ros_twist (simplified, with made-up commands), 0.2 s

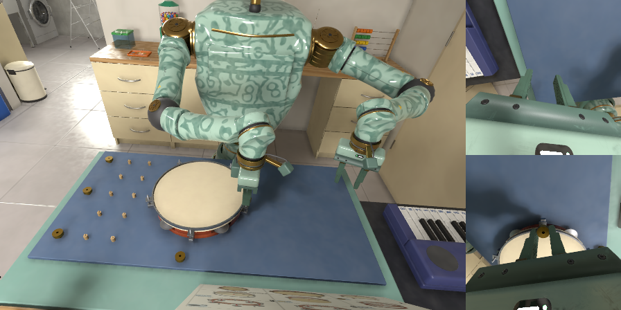R 525 10 95, -1 0 -100, 99 -10 -1, 22. L 450 296 108, 1 1 -100, -39 -92 -1, 42. Base. Camera 991 -29 603, -78 -1 -62, -5 100 5

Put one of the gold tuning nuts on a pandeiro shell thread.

right_twist: {linear: {x: 0.003, y: 0.001, z: -0.023}, angular: {x: 0.00, y: 0.00, z: 0.00}}
right_gripper: {position: 0.001}
left_twist: {linear: {x: 0.000, y: 0.000, z: 0.000}, angular: {x: 0.00, y: 0.00, z: 0.00}}
left_gripper: {position: 0.042}
cmd_vel: {linear: {x: 0.000, y: 0.000}, angular: {z: 0.00}}
